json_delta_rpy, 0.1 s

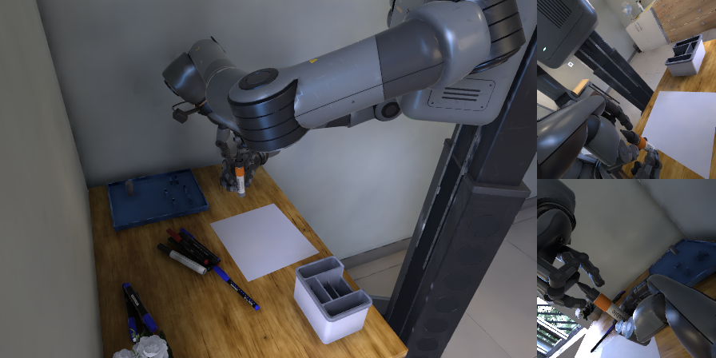R 436 5 91, -27 96 -10, 96 27 -5, 12, tips 17 31 123, 25 59 125, 6 59 124, -14 43 56. L 436 15 172, -5 -11 -99, 100 7 -5, 14, tips 17 -25 123, 25 -68 125, 6 -44 74, -13 -41 66. Base. Camera 306 766 625, 6 -83 -56, -99 -11 5

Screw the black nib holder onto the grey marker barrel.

{"right": {"grip": 0.00}, "left": {"position": {"x": 0.9, "y": -0.2, "z": -0.1}, "rotation": {"roll": 0.5, "pitch": 1.1, "yaw": 9.9}}}
